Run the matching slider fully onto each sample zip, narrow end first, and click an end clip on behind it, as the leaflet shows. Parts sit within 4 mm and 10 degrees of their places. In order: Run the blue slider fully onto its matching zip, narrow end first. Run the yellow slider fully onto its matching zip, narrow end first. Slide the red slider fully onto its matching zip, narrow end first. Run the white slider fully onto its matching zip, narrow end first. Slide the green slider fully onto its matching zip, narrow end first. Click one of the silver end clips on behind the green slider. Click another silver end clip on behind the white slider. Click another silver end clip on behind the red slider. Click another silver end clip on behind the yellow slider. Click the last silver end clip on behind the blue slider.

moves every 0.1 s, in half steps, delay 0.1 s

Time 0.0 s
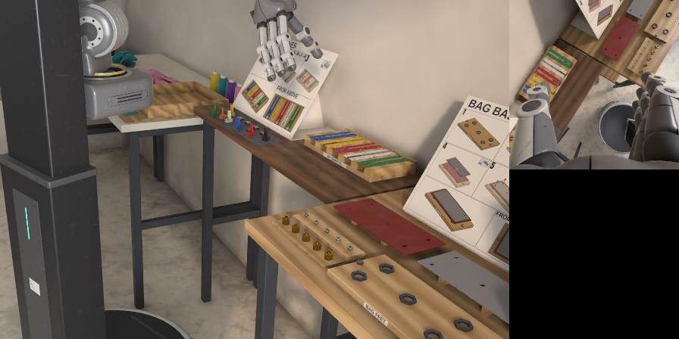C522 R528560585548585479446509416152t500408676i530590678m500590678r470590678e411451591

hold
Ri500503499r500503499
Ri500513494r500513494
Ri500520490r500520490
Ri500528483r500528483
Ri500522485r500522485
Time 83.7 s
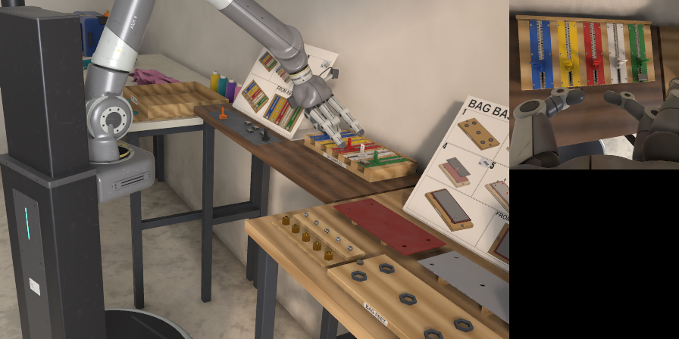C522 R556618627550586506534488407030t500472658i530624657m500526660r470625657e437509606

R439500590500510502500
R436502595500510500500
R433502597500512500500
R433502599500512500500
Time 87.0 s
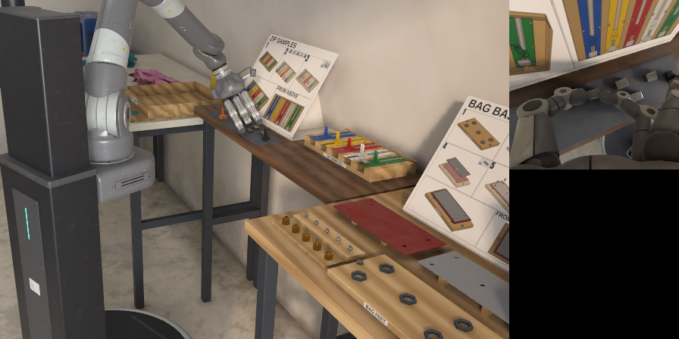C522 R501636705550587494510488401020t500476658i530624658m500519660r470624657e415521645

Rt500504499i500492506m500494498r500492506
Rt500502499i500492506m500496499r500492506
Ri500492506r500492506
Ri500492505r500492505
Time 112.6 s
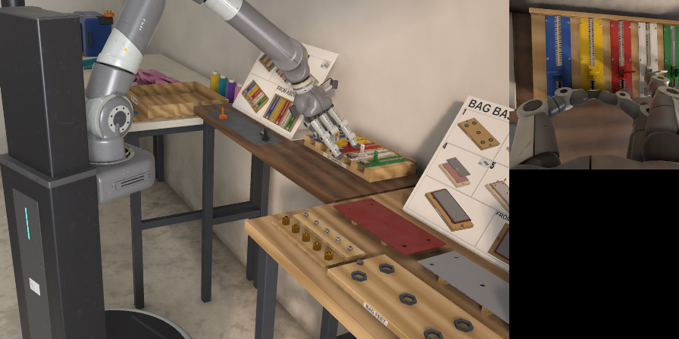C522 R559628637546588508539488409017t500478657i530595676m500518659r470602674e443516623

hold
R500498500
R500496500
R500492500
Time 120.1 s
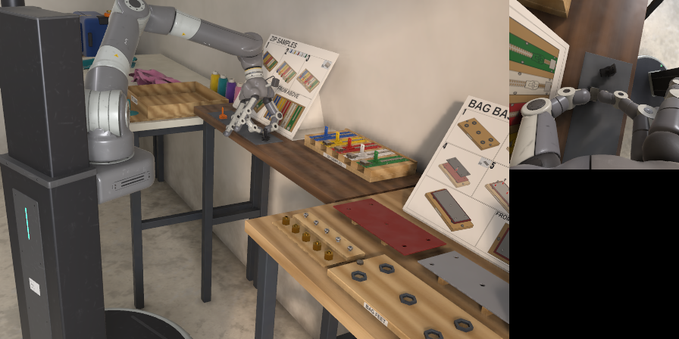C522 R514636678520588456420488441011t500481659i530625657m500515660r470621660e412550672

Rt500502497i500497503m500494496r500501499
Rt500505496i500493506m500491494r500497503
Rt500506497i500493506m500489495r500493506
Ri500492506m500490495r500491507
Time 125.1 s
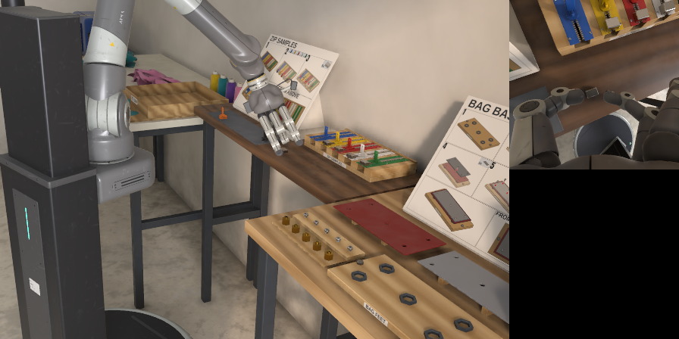C522 R528631642546589493507488401030t500472658i530625657m500526660r470622659e418512629

R500500498
hold
hold
R502510498500478500500
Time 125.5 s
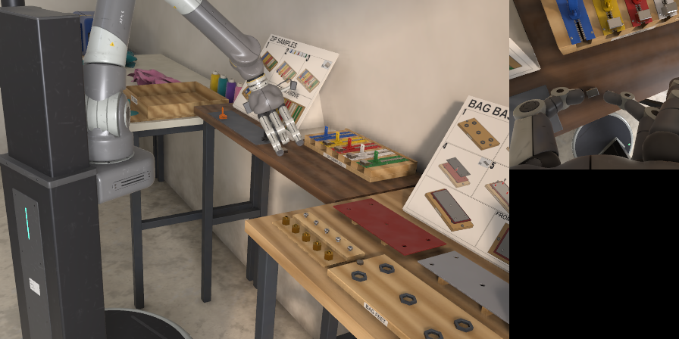C522 R528631642546589493509488401030t500472658i530625657m500526660r470622659e418512629

R502520498500460500500
R503522496502466500500
R500520500502480500500t500504500m500496500r500503497
R498516500500490500500t500505500m500495500
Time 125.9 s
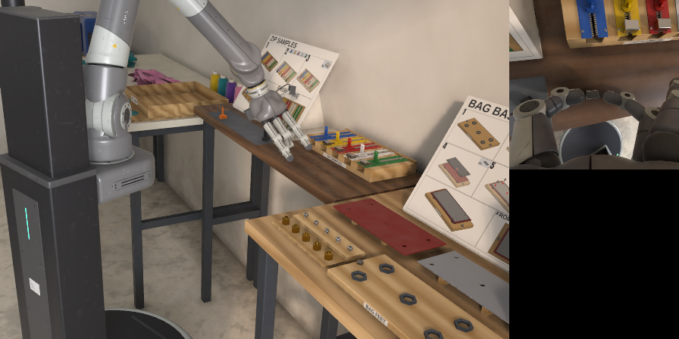C522 R528635642546589504530488405030t500472658i530625657m500526660r470622659e423509621

R498510498
Rt500504500m500495500r500503497
R500502500m500495500
Rt500503500m500495500
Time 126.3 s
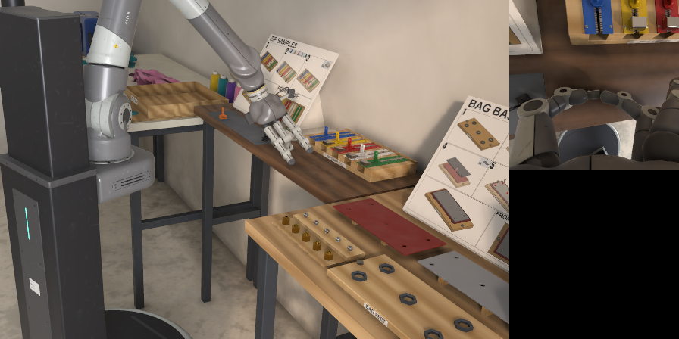C522 R528637642546589505533488406019t500477658i530625657m500520660r470621660e425509620

Rt500503500m500495500
Rt500500499i500499501m500498499
Rt500502498i500495505m500494497r500501499
Rt500505496i500493506m500490494r500497503
Ri500493506r500493505
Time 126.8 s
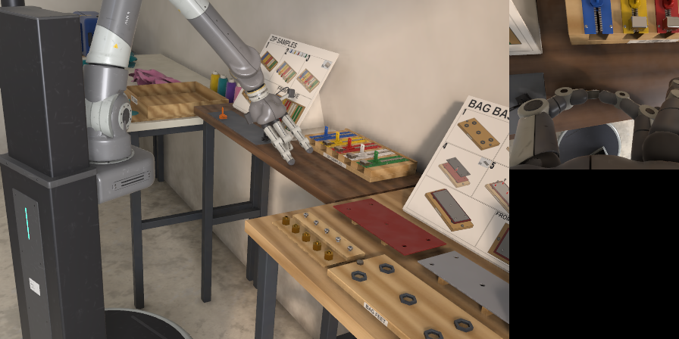C522 R528637642546589505533488406017t500477658i530624658m500518660r470620661e425509620

Rt500507497i500492506m500489495r500492506
Ri500492506r500492506
R500496500i500492506r500492505
R500484500i500492505
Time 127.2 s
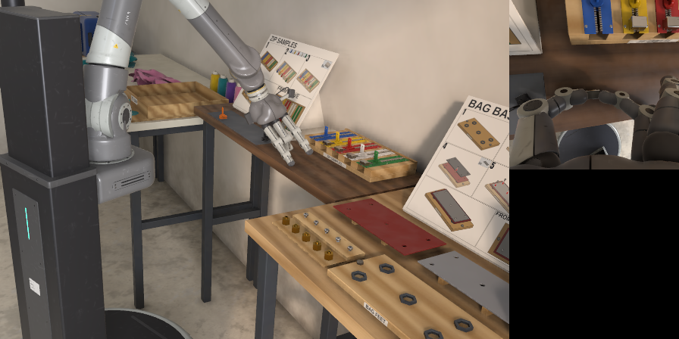C522 R528637642546589505533488406017t500477658i530614665m500517660r470613667e425509620

R500466500i500492505r500496503
R502446500i500493504m500489494r500494504
R507434504500498500500i500493504
R525444509500496500500i500494503r500500499
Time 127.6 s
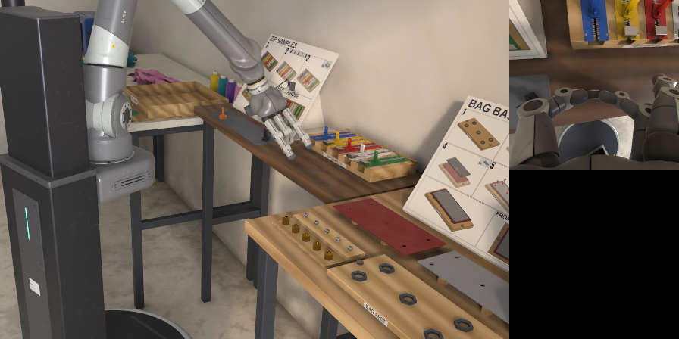C522 R528630642546589505533488406017t500477658i530605672m500517660r470607671e422508616

R544462513500496500500
R563486519500494500500i500496502
R573502523500492500500e548526553
R571512523i500496501e553528552
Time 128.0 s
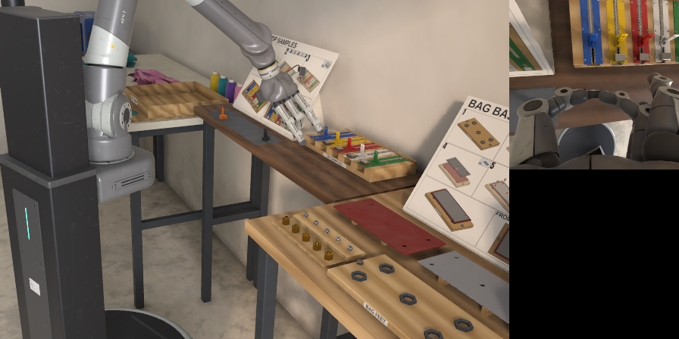C522 R537621645546589507536488407016t500477658i530599675m500517660r470601675e425508616

R563514523500496500500
R545512517
R528514512
R515512507
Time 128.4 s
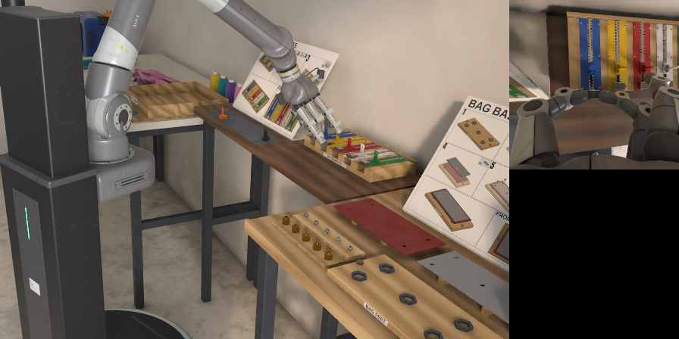C522 R551624649545589507539488409016t500478658i530595676m500517660r470601674e435514626

R507508504
R502504500
R500502500
hold
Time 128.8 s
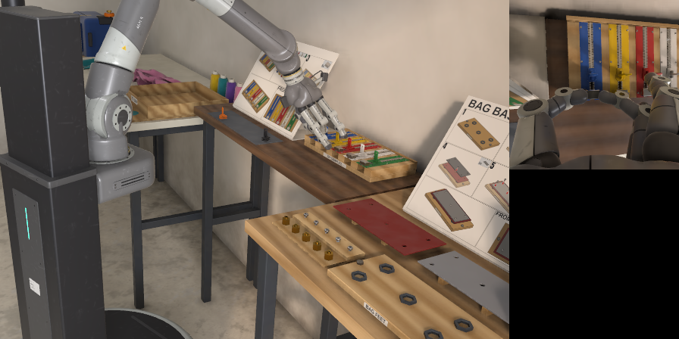C522 R553625651545589508539488409016t500478658i530595676m500517660r470601674e437515627

hold
hold
R498504500
R498508500
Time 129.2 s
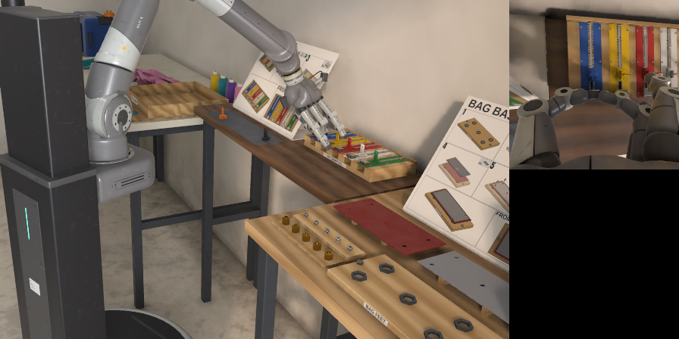C522 R553626651545589508539488409016t500478658i530595676m500517660r470601674e438515627

R498510500
R500508500
R500510498
R500510500
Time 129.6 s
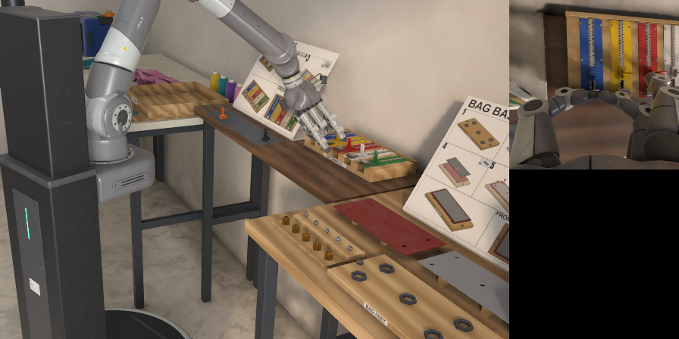C522 R553628650545589508539488409016t500478658i530595676m500517660r470601674e438516628

R500514500
R500520500
R500524500
R500526500
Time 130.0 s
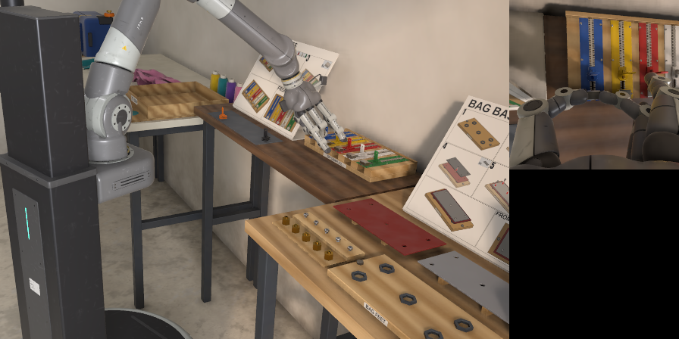C522 R553628651546588508539488409017t500478657i530595676m500518659r470601674e439516628

hold
hold
R500514498
R498506498
R500500498
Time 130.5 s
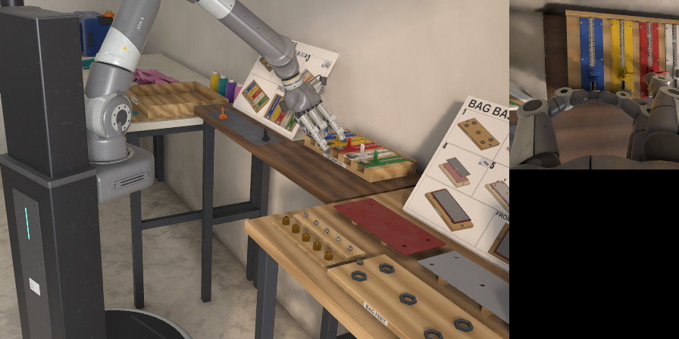C522 R553628651546589508539488409017t500478657i530595676m500519659r470601674e439516628

R500494500
R500492500
R500494500
hold
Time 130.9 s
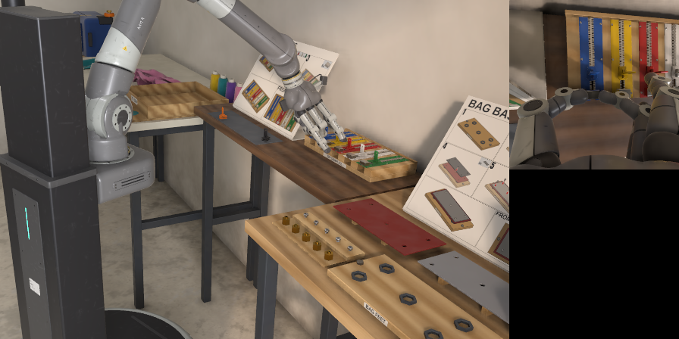C522 R552628650545589508539488409016t500478658i530595676m500517660r470601674e438516628

hold
Rt500504498m500494497r500504498
R500498500t500500499m500499500r500501500
Rt500498500m500502500
R500500500t500497500m500503500
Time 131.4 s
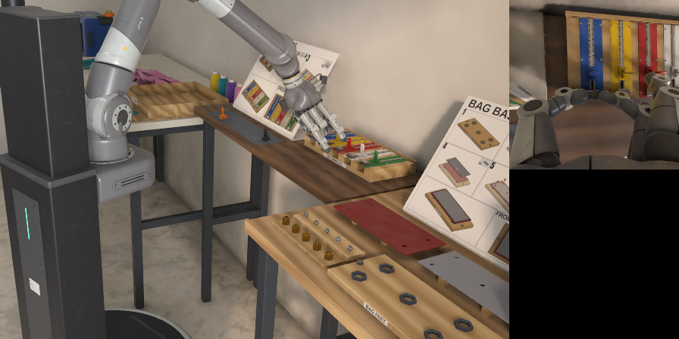C522 R553628650545589508539488409016t500477658i530595676m500517661r470603674e438516628

Rt500495500i500502499m500506500r500501499
Rt500495500i500514493m500507500r500513491
Ri500517491r500512492
Ri500520488r500519486
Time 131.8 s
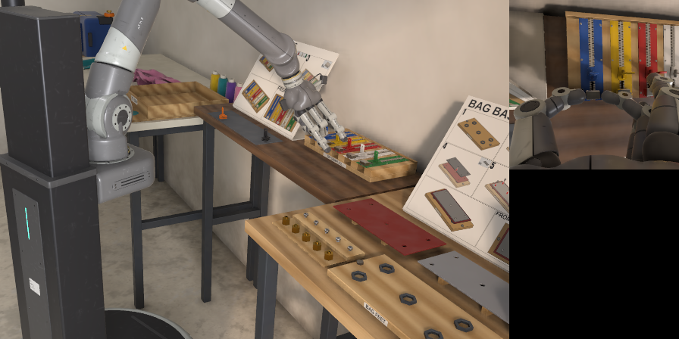C522 R553628650545589508539488409027t500473658i530602672m500523661r470602674e438516628

Ri500517488r500514490
R498492500t500495500i500512491m500506499
R495474497t500489504i500507494m500514507r500514489
R486452489502500498500t500485513i500504497m500517516r500510491
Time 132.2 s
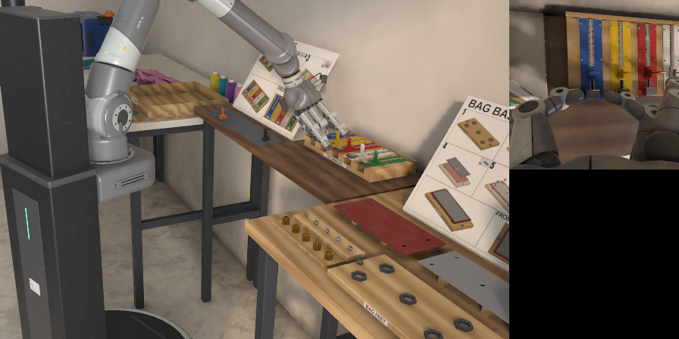C522 R552626650545589508539488409034t500470658i530622659m500528660r470615665e438515628

R474434478505498497500t500483518r500508493
R464432466509496494500t500488514m500507509
R455448452512494492500m500504504
R450462443514494493500t500497502
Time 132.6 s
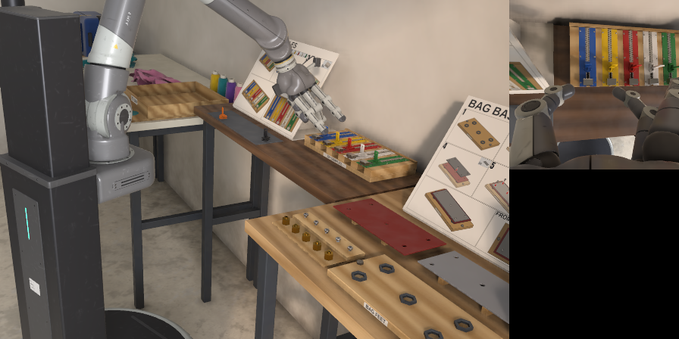C522 R546613645549586513541491409069t500452675i530625657m500544676r470622659e429509616

R450468443514494493500r500503497
R452470445512494492500t500502498
R453472450512494492500
R460476457509496494500t500501500
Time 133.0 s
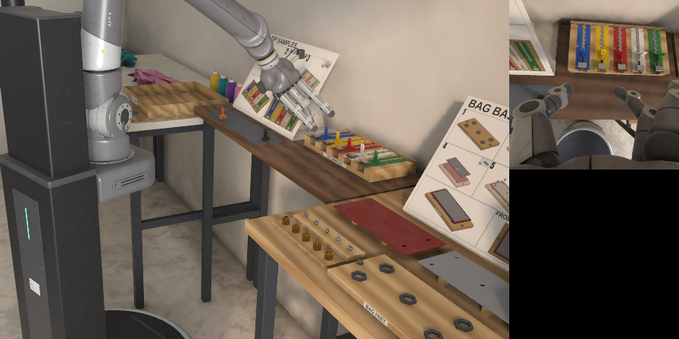C522 R535606633553581524545497411072t500451676i530625657m500547678r470623659e418503589

R470480465505498497500
R483490482502500500500
R493496494
hold
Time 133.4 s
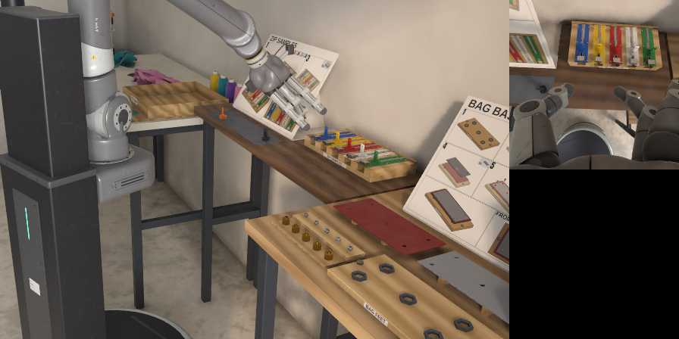C522 R530602626555579528546500411072t500451676i530625657m500547678r470622659e410504572

hold
hold
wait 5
R500500498
hold
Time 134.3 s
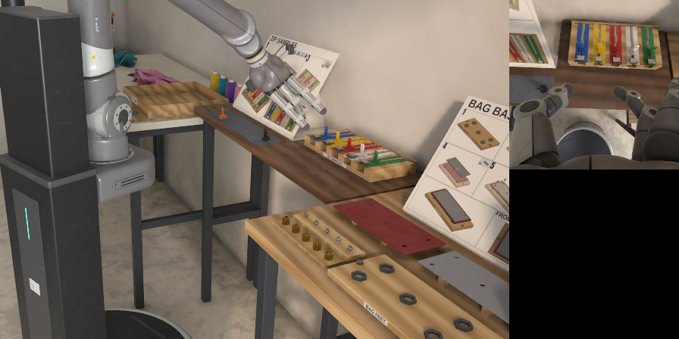C522 R530602626555579528546500411072t500451676i530625657m500547678r470622659e410504572

R500500500
hold
hold
hold
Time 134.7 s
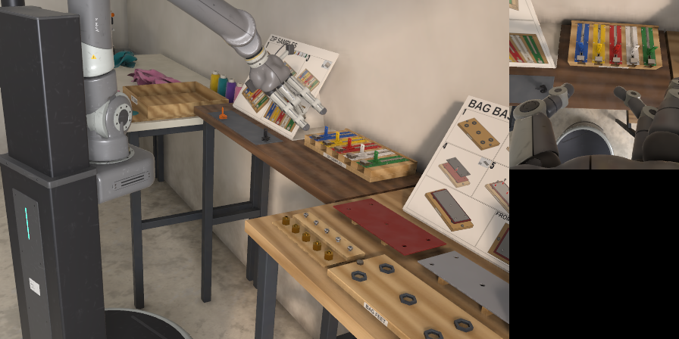C522 R530602626555579528546500411072t500451676i530625657m500547678r470622659e410504572

hold
hold
hold
hold
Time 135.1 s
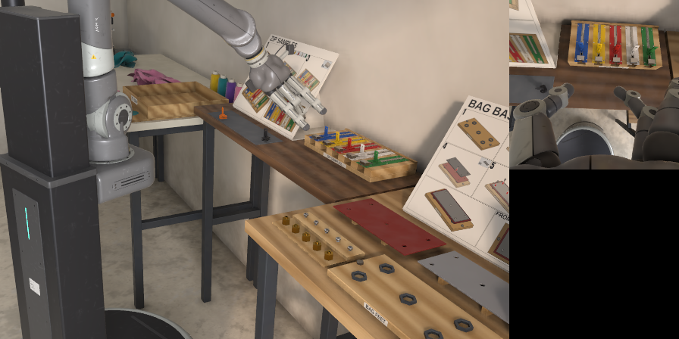C522 R530602626555579528546500411072t500451676i530625657m500547678r470622659e410504572

done
